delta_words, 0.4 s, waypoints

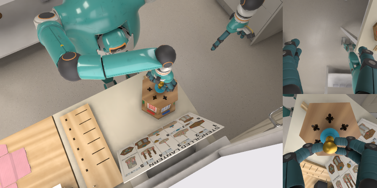R 58 815 359, -1 100 0, 87 1 -49, 19, tips 0 -20 129, 12 16 130, -12 16 131. L 362 778 555, 0 100 0, -88 0 -47, 126, tips 0 75 145, 12 -74 147, -12 -74 147. Base. Camera 1885, -3 93 36, 100 3 0

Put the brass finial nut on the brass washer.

R left 1 down 6 away 1 tipaway 0 close 15t500506497i500495498m500494498 L right 0 B500500500
